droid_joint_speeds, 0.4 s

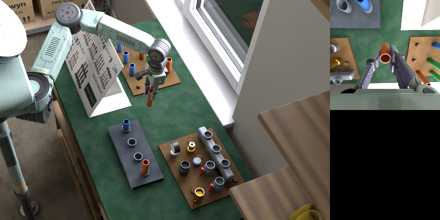R joints -56 109 90 105 69 88 133, 695 19 885, -6 1 -100, 2 100 1, 24. Torso joints 612. Base. Camera 121 -1113 2431, 30 53 -79, 91 -40 8

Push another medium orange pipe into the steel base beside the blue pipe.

[0.02, -0.03, -0.25, 0.64, 0.07, -0.07, -0.71, 0.99, 0.000, 0.000, 0.000, 0.000]
